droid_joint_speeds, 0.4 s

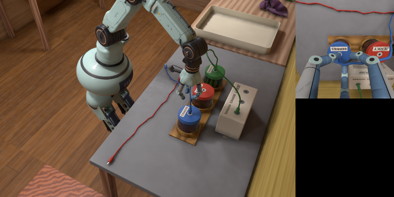R joints 18 23 86 3 64 -79, 495 -162 203, -1 1 -100, 50 87 0, 32, tips 0 -24 146, 20 12 146, -22 12 147. Torso joints 277. Base. Camera 775 -1044 1106, -34 61 -71, 88 48 0

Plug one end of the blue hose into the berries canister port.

[-0.05, -0.25, 0.37, 0.15, 0.05, 0.62, 0.79, 0.000, 0.000, 0.000, 0.000, 0.000, 0.000, 0.003, -0.001, 0.002, 0.000, 0.000, 0.000, 0.000]
